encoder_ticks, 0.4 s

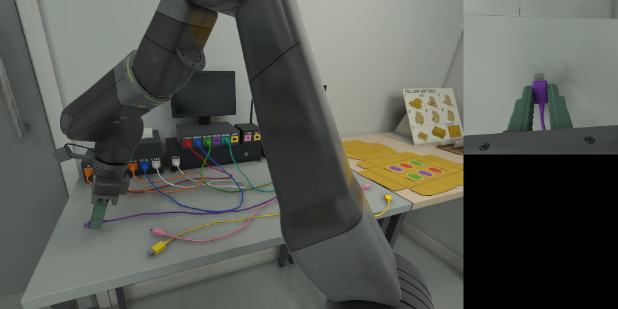R joints -45 36 82 21 51 -66, 446 382 842, -5 34 -94, 99 15 0, 15. Torso joints 330. Base. Camera -60 241 1195, 87 -31 -39, -32 -95 3
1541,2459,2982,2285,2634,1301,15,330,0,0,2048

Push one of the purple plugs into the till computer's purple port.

1583,2367,2974,2228,2686,1501,1,330,0,0,2048
